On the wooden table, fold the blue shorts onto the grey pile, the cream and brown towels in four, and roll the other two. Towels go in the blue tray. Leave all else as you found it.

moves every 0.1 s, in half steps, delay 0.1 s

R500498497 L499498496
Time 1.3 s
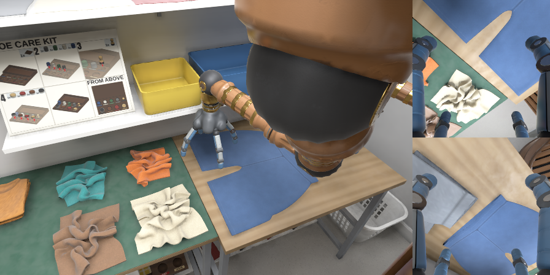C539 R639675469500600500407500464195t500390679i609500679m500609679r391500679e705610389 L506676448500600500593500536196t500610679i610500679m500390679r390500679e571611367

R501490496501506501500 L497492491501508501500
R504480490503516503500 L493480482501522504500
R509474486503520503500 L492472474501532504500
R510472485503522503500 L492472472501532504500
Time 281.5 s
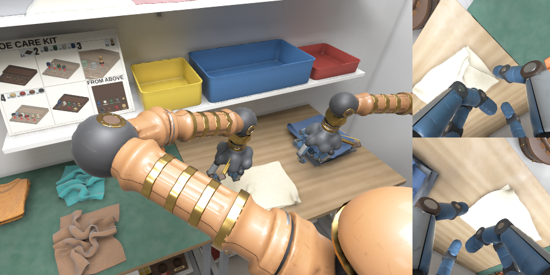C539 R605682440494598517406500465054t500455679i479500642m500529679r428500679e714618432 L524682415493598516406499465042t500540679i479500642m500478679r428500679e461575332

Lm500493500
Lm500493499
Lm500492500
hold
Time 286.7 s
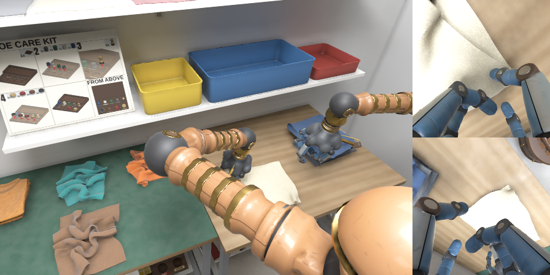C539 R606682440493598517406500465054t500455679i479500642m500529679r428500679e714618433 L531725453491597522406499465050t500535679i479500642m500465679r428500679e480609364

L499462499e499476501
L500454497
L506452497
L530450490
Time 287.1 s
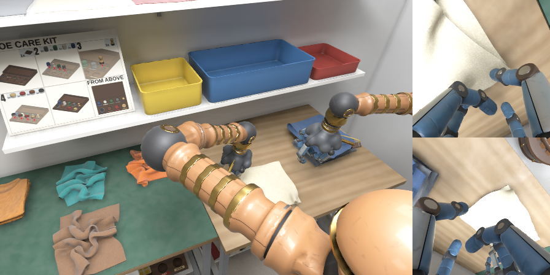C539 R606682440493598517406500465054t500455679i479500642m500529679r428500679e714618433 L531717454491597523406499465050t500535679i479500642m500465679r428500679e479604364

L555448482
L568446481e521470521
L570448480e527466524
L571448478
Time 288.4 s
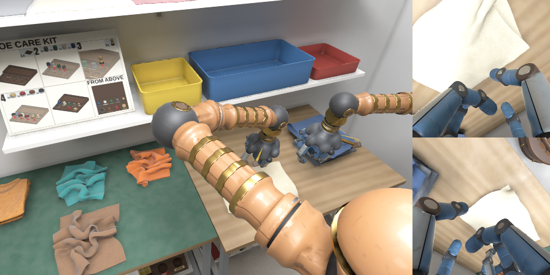C539 R606683440493598517406500465054t500455679i479500642m500529679r428500679e714618433 L554697447491597522406499465050t500535679i479500642m500465679r428500679e485592369

L487504481500470500500
L489504483499468499500
L489504483499468499500e503504503
L489504483500470500500
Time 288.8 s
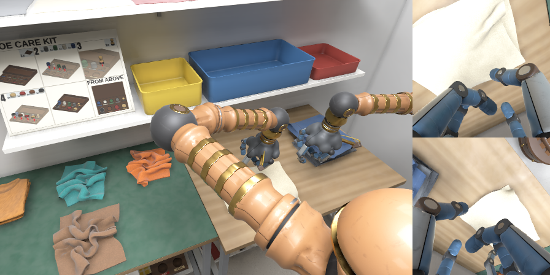C539 R606682440493598517406500465054t500455679i479500642m500529679r428500679e714618433 L552698444487597520417500445050t500535679i479500642m500465679r428500679e485594369

L489504483500470500500
L487504481499470499500
L487504481499470499500
L489504483500470500500
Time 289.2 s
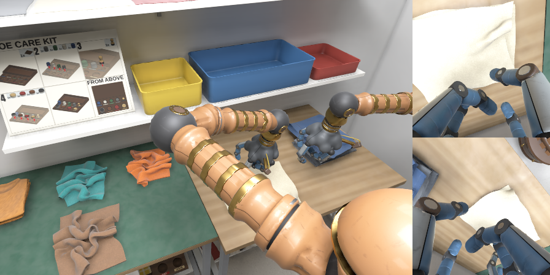C539 R606682440493598517406500465054t500455679i479500642m500529679r428500679e714618433 L549700441483597516432500426050t500535679i479500642m500465679r428500679e484594368

L489504483500470500500e503504503
L489504483500470500500
L489504483500470500500
L489506483499470499500
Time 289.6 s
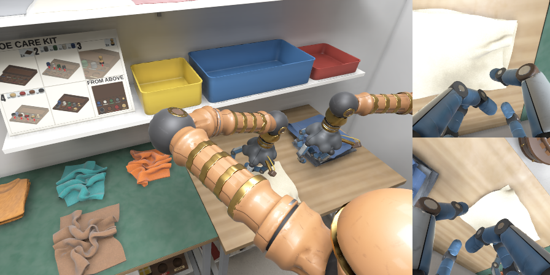C539 R606682440493598517406500465054t500455679i479500642m500529679r428500679e714618433 L547701437480597512452501412050t500535679i479500642m500465679r428500679e484595368

L489504483499468499500
L489504483500468500500e501506501
L487504481500470500500
L489504483499470499500
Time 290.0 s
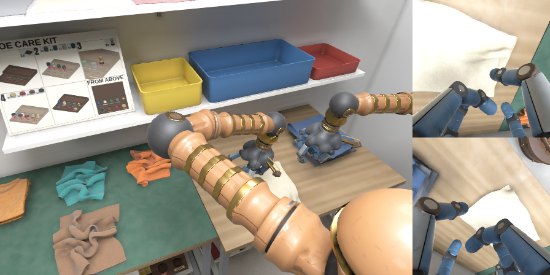C539 R606683440493598517406500465054t500455679i479500642m500529679r428500679e714618433 L544702433479598506475501403050t500535679i479500642m500465679r428500679e483597367

L489504483499470499500
L487504481500470500500
L486504483500470500500
L489504483499470499500e499508499
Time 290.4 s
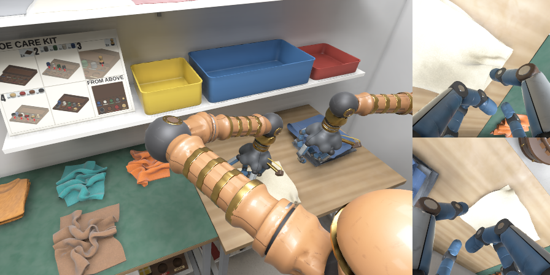C539 R606682440493598517406500465054t500455679i479500642m500529679r428500679e714618433 L541703430479598501498500400050t500535679i479500642m500465679r428500679e481600366

L489504483499470499500
L490504484500472500500
L493502490500482500500
hold
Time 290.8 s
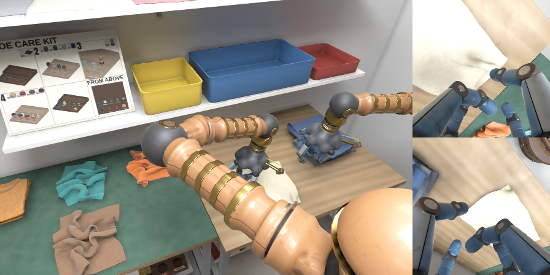C539 R606683440493598517406500465054t500455679i479500642m500529679r428500679e714618433 L539705426480598495521500402050t500535679i479500642m500465679r428500679e479601364

hold
hold
L497518494
L493536493
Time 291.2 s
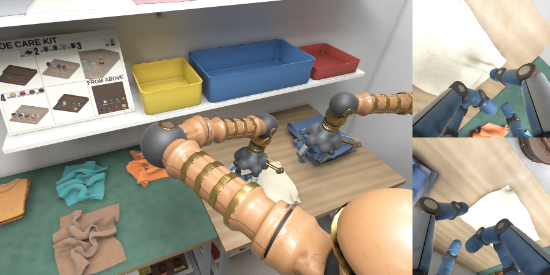C539 R606682440493598517406500465054t500455679i479500642m500529679r428500679e714618433 L539705426480598495524500403050t500535679i479500642m500465679r428500679e479601364

L490542493e501522501
L490540493
L493540493
L493540493
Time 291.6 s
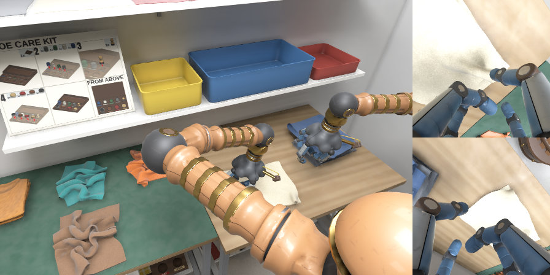C539 R606682440493598517406500465054t500455679i479500642m500529679r428500679e714619433 L537715425480598495524500403050t500535679i479500642m500465679r428500679e479606363

L493542490
L493536493
L497522494
hold
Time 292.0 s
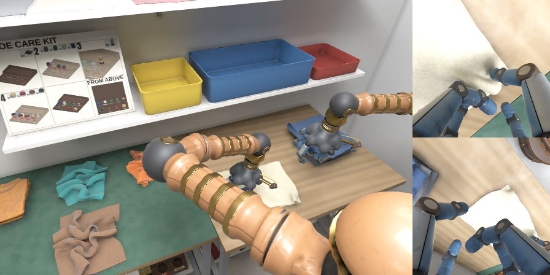C539 R606682440493598517406500465054t500455679i479500642m500529679r428500679e714619433 L535724423480598494524499403050t500535679i479500642m500465679r428500679e479612363

hold
L499498499
hold
L500500497
L501502499
hold
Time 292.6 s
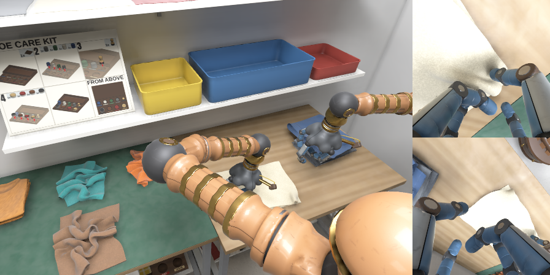C539 R606682440493598517406500465054t500455679i479500642m500529679r428500679e714619433 L535724423480598495524500403050t500535679i479500642m500465679r428500679e478613362

L500500497
hold
hold
L500500497
L500502497
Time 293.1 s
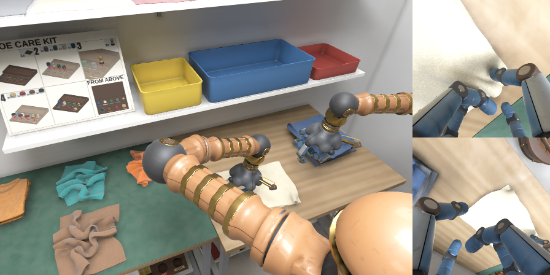C539 R606682440493598517406500465054t500455679i479500642m500529679r428500679e714619433 L535724423480598495524500403050t500535679i479500642m500465679r428500679e479613362

hold
hold
hold
L500502500
hold
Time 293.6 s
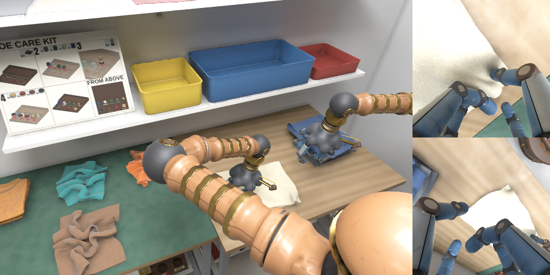C539 R606682440493598517406500465054t500455679i479500642m500529679r428500679e714619433 L535725423480598495524500403050t500535679i479500642m500465679r428500679e479614362

L500502497
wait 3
L500502497
hold
L500502497
hold
hold
Lt500508500m501492500
hold
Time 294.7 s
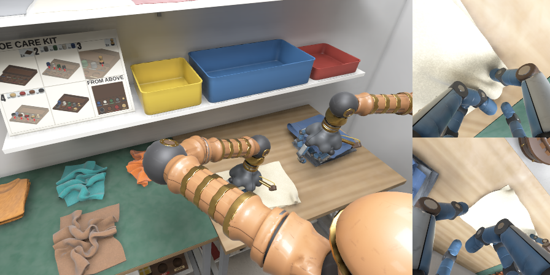C539 R606682440493598517406500465054t500455679i479500642m500529679r428500679e714619433 L535725423480598495524500403049t500534679i479500642m499466679r428500679e479614363

Lm501491500
Lm500489501
Lm500489501
hold
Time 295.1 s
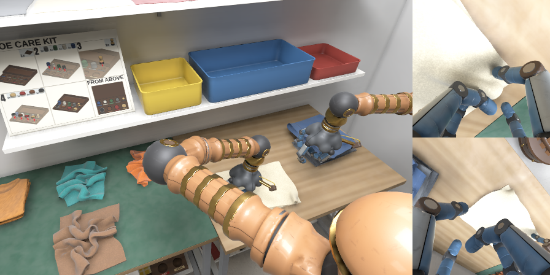C539 R606682440493598517406500465054t500455679i479500642m500529679r428500679e714619433 L535726423480598495524500403062t500540678i479500642m500459678r428500679e479614363

hold
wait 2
Lt500504501m500487501
hold
Lm500487501
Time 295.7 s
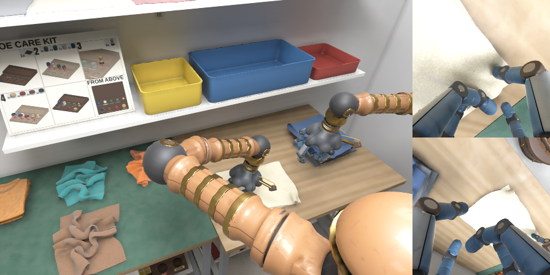C539 R606682440493598517406500465054t500455679i479500642m500529679r428500679e714619433 L535726423480598495524500403069t500541678i479500642m500452678r428500679e479614363

Lm501488501
hold
hold
hold
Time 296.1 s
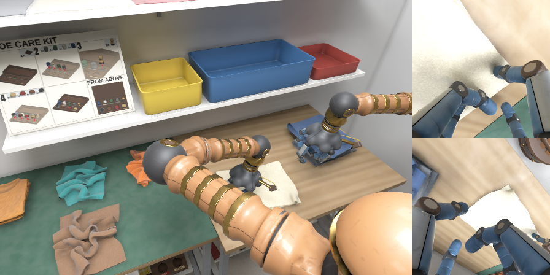C539 R606682440493598517406500465054t500455679i479500642m500529679r428500679e714619433 L535726423480598495524500403082t500542678i479500642m499441678r428500679e479614363

hold
hold
L499482499e504486504
L499462499
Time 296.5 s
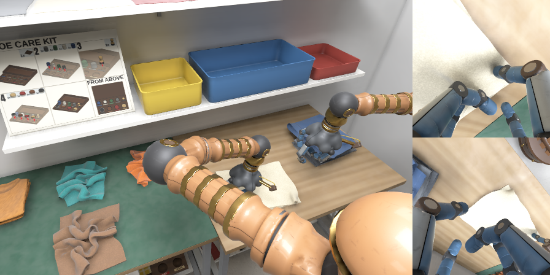C539 R606682440493598517406500465054t500455679i479500642m500529679r428500679e714619433 L535726423480598495524500403084t500542678i479500642m500439678r428500679e479614363

L501454499
L503454500m500499500
L518446513
L535442524e525470529
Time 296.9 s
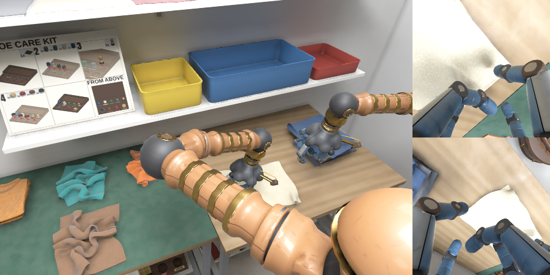C539 R606683440493598517406500465054t500455679i479500642m500529679r428500679e714618433 L535716424480598495524500403089t500544679i479500642m500436679r428500679e478608362

L543438530
L542440529
L525464517
L506490503
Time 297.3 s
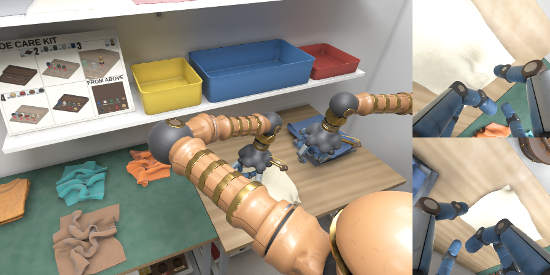C539 R606682440493598517406500465054t500455679i479500642m500529679r428500679e714618433 L544703430480598495524500403089t500544679i479500642m500435679r428500679e483602368

hold
hold
hold
hold
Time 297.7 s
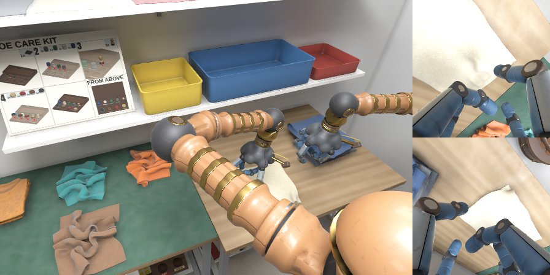C539 R606682440493598517406500465054t500455679i479500642m500529679r428500679e714618433 L545702431480598495524500403089t500544679i479500642m500435679r428500679e484601369

Lt500491503m500511500
hold
Lt500491502m500511500
Lt500490502m500510500
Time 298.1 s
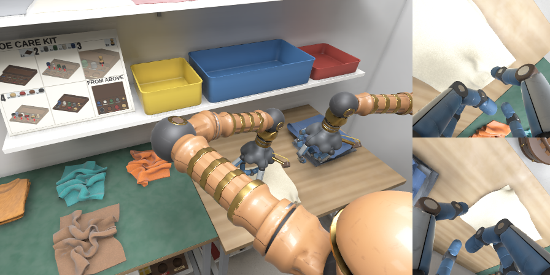C539 R606682440493598517406500465054t500455679i479500642m500529679r428500679e714618433 L545702431480598495524500403073t500537682i479500642m500444679r428500679e484601369

Lt500490501
Lt500488500
Lt500484496
Lt500486496
